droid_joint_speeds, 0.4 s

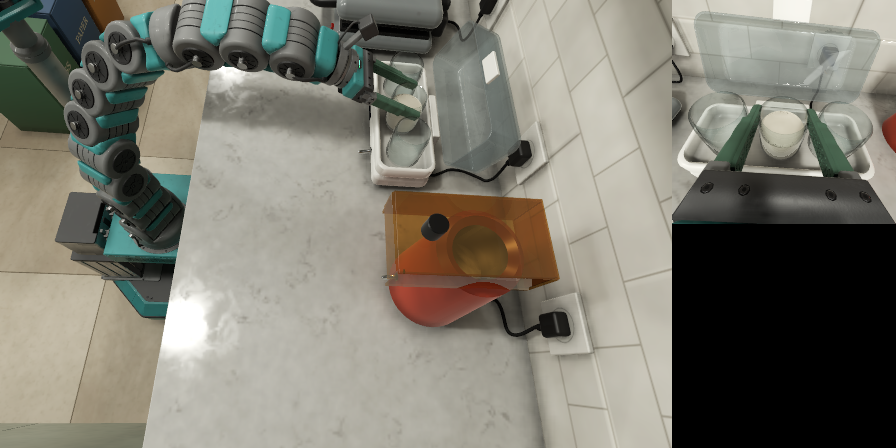R joints 30 -1 -16 15 52 18 167, 663 59 1045, 91 0 -41, 0 -100 0, 59. Torso joints 205. Camera 474 -408 1570, 9 37 -92, 99 1 10

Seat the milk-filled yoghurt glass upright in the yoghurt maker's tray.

[0.01, 0.00, 0.00, 0.00, 0.00, 0.01, 0.01, 0.07, 0.000]
